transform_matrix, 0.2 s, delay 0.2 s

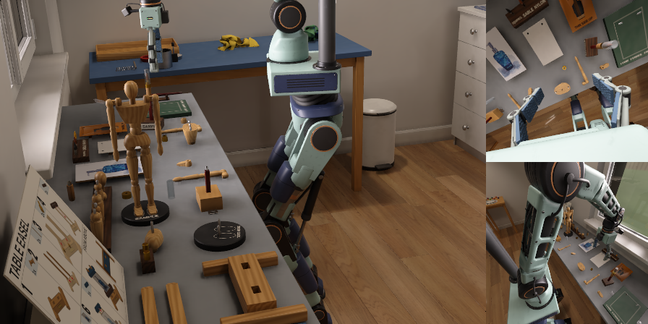R 455 103 255, 0 0 -100, 0 -100 0, 114. Base. Camera 167 2137 723, 1 -93 -37, -100 0 -5
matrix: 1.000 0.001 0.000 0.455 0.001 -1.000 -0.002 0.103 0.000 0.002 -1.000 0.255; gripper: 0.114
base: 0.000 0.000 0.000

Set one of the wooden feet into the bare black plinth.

matrix: 0.998 0.060 -0.001 0.428 0.060 -0.998 -0.001 0.035 -0.001 0.001 -1.000 0.190; gripper: 0.055
